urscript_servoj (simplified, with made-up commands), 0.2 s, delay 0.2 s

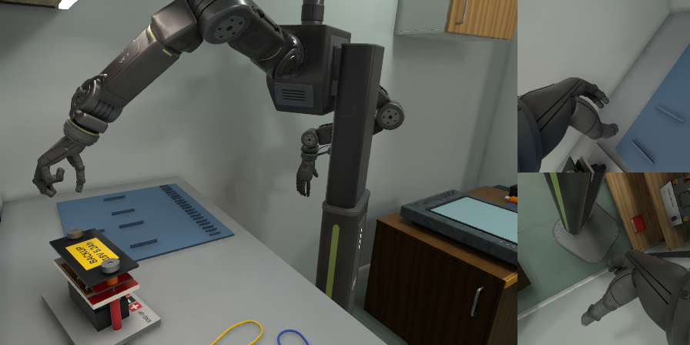R joints -58 10 -3 132 3 -72 -75, 86 -249 804, -5 -60 -80, 10 79 -60, 81, tips 13 -10 103, 18 89 104, 3 90 105, -11 90 102, -24 88 86. L joints 32 109 -70 101 63 -30 64, 338 627 1015, -5 -3 -100, -74 -67 6, 38, tips 13 -14 104, 20 -64 105, 5 -64 105, -8 -34 56, -18 -33 50. Torso joints 840. Base. Camera -321 1051 1285, 43 -85 -31, -89 -46 3
right: servoj([-1.0115, 0.1802, -0.0442, 2.3012, 0.0541, -1.2576, -1.3003])
right: rq_move(0)
right: set_thumb([0.013, -0.010, 0.103])
right: set_index([0.018, 0.089, 0.104])
right: set_middle([0.003, 0.090, 0.105])
right: set_ring([-0.011, 0.090, 0.102])
right: set_little([-0.024, 0.088, 0.086])
left: servoj([0.5658, 1.9043, -1.2138, 1.7581, 1.0992, -0.5241, 1.1095])
left: rq_move(136)
left: set_thumb([0.013, -0.014, 0.104])
left: set_index([0.020, -0.064, 0.105])
left: set_middle([0.005, -0.064, 0.105])
left: set_ring([-0.008, -0.034, 0.056])
left: set_little([-0.018, -0.033, 0.050])
set_torso([0.840])
set_base([0.000, 0.000, 0.0000])

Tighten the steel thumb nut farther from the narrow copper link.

left: servoj([0.6099, 1.9389, -1.2847, 1.7945, 0.9647, -0.6885, 1.5201])
left: set_little([-0.017, -0.033, 0.050])
set_base([0.000, 0.000, -0.0005])
